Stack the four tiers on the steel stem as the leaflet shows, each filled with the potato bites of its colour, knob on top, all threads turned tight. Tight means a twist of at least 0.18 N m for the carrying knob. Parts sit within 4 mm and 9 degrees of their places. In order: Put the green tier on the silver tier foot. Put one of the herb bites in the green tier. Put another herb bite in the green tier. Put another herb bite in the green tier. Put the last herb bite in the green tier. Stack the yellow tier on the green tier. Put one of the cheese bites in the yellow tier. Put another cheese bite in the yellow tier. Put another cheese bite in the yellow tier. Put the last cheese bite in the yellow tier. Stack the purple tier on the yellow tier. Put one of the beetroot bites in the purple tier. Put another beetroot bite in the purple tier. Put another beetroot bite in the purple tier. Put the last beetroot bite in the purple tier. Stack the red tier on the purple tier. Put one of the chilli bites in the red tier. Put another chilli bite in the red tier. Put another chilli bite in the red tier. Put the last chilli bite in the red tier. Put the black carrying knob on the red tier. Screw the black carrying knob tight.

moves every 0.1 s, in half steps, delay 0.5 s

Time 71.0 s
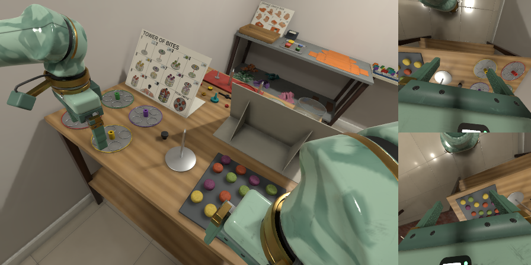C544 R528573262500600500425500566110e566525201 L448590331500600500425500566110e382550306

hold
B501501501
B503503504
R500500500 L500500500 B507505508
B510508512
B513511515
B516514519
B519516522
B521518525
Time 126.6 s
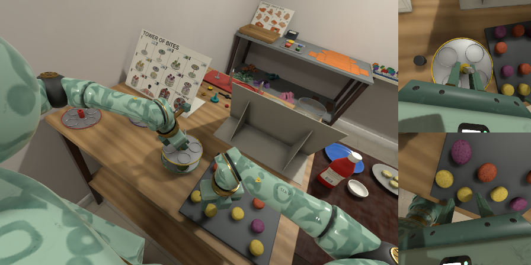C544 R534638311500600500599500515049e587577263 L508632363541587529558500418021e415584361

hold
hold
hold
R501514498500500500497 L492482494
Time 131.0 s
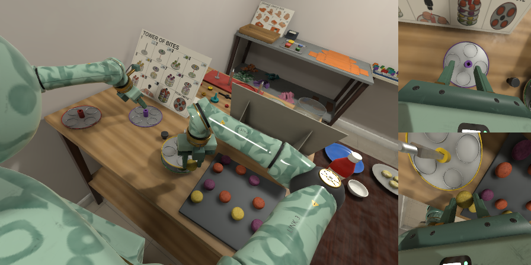C544 R513628346500600499599500515039e567572298 L458633421533587538575500434046e379585361

hold
hold
R499508502
R500516504
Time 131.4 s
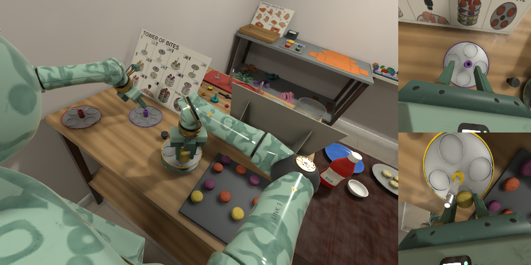C544 R510631351500600500599500515039e563574302 L458633421533587538575500434046e379585361

R499518502
R500516500
R501510498
R500504500500500500513
hold
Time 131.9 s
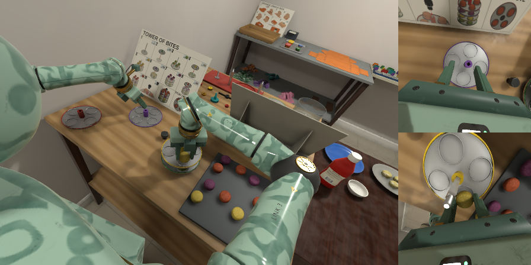C544 R510632351500600500599500515039e563575302 L458633421533587538575500434046e379585361

hold
hold
R499498497
hold
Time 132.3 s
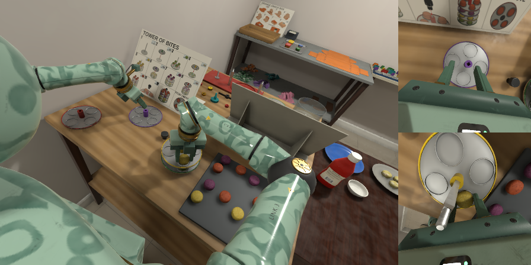C544 R510635352500600500599500515040e562577302 L458633421533587538575500434046e379585361

hold
hold
R502482495502502501500
R507466485502506501500
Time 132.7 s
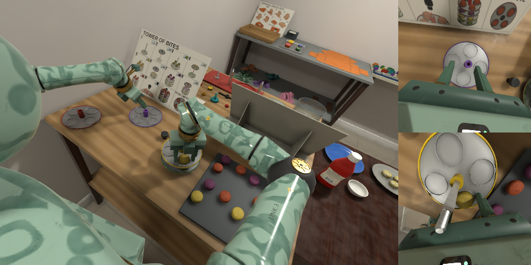C544 R510635352500600499599500515052e562577302 L458633421533587538575500434046e379585361

R517466462504514500500
R527478435504522500497
R537494418506526501500
R540512413506528501500
R538526416505528498500
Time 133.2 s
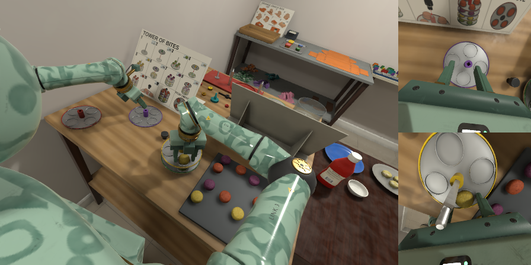C544 R510633351500600500599500514052e564575301 L458633421533587538575500434046e379585361

R535532424505526498500
R523536445503518499500
R513532466500510500500
R506520487
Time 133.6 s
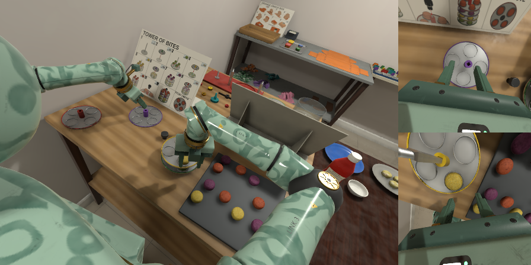C544 R516629339500600504600500500049e572575292 L458633421533587538575500434046e379586361

hold
hold
R499498497
hold
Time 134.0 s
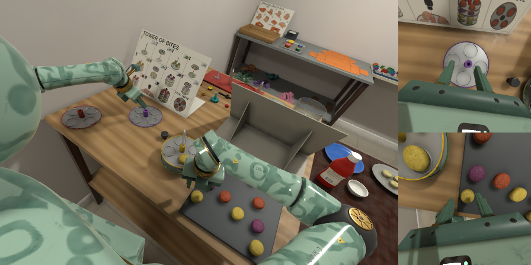C544 R522636324502600509598500482049e581580278 L458633421533586538575500434046e379586361

hold
R500500500500502500500
hold
hold
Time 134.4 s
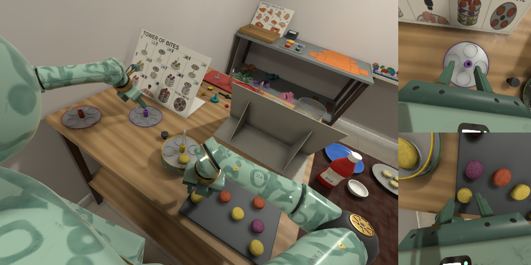C544 R523638322502600508598500481049e581581276 L458633421533587538575500434046e379585361

R500514500500500500497
R500528500500500500496
R500532500
R498528499
R499518497
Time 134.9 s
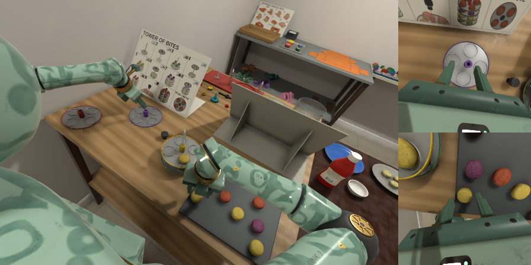C544 R523638322502600508598500480049e581581276 L458633421533587538575500434046e379585361

R500508500
R500502500
hold
R499498497500500500497
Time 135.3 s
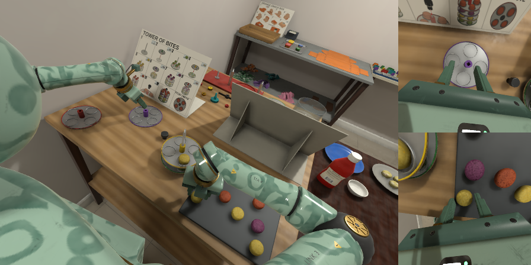C544 R523644323502600508598500480045e581584276 L458633421533587538575500434046e379586361

R501498498500500500496
hold
R500500500500500500497
hold
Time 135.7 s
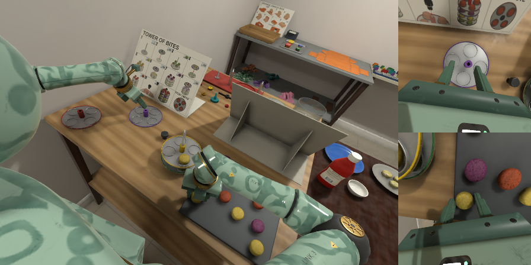C544 R523646323502600508598500480045e581585276 L458633421533587538575500434046e379585361

hold
hold
hold
R497482501
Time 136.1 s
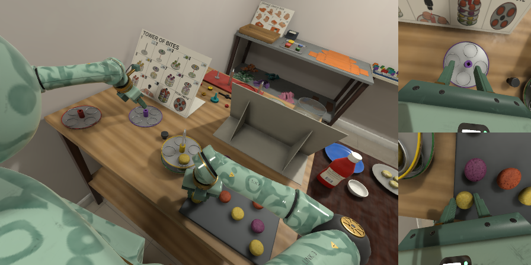C544 R523646322502600508598500480041e581585276 L458633421533587538575500434046e379585361

R494462504500502500500
R481442518500510500500
R465434533500516500500
R451442550500524500500
R439456562500532500500
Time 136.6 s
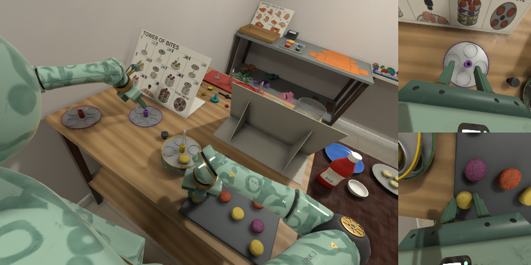C544 R523645323502600508598500480039e581584276 L458633421533587538575500434046e379586361

R434466569500534500500
R434472569500534500500
R437478570501536498500
R443484573503534499500
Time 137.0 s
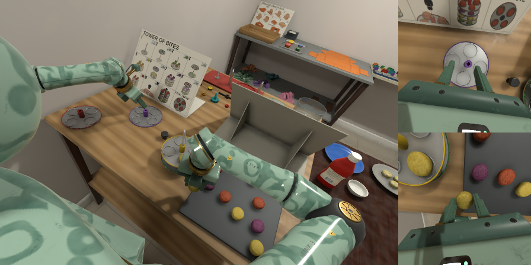C544 R518633328502600508596500471039e578580282 L458633421533587538575500434046e379585361

R456496577502532501500
R472508575502530501500
R487524553502520501500
R496532527502510501500
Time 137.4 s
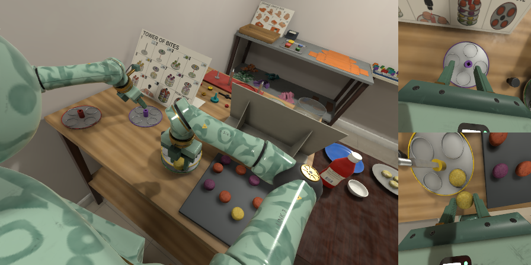C544 R503626345505600506583499445039e561576303 L458633421533587538575500434046e379585361

R502522510
R501508503
hold
hold
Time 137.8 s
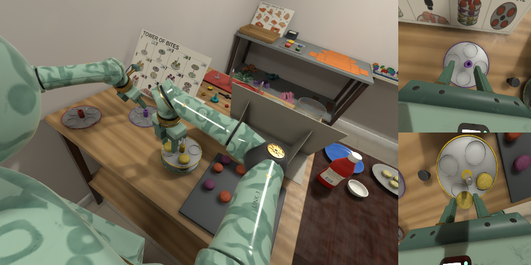C544 R495628360506600505570499429039e548577312 L458633421533587538575500434046e379585361

hold
R503508499
R504516502
R502520501
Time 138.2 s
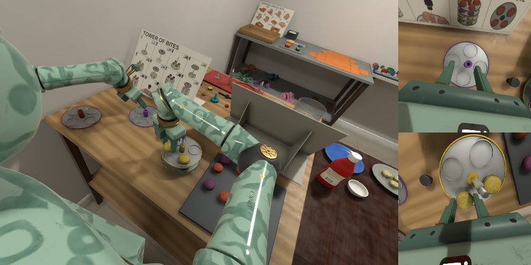C544 R495631361506600506569500428039e548579312 L458633421533587538575500434046e379585361

R500516500
R500510500
R501504498500500500513
hold
hold
